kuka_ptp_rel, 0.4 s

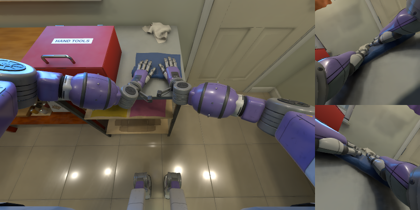R joints 69 32 -83 96 -17 -56 96, 570 -49 816, 44 14 -89, 89 1 45, 30, tips 57 104 74, 27 143 97, 4 154 102, -18 145 97. L joints 92 33 -117 98 -18 -57 121, 554 54 810, 44 -18 -88, -88 11 -46, 30, tips 56 -104 74, 27 -144 96, 4 -153 102, -18 -144 96. Torso joints 451. Base. Head 0 62. Camera 140 0 1317, 47 0 -88, 0 -100 0

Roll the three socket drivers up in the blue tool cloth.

R: PTP_REL {A1 1.35, A2 1.42, A3 1.09, A4 4.24, A5 3.01, A6 -2.38, A7 -2.84}
R: GRIP(30.5)
R: SET_thumb({thumb_x -1.3, thumb_y 0.2, thumb_z 0.6})
L: PTP_REL {A1 2.08, A2 1.80, A3 0.92, A4 4.11, A5 2.54, A6 -1.17, A7 -2.74}
L: GRIP(30.0)
L: SET_index({index_x -1.0, index_y 0.8, index_z 0.5})
L: SET_ring({ring_x 0.2, ring_y -2.0, ring_z 0.2})
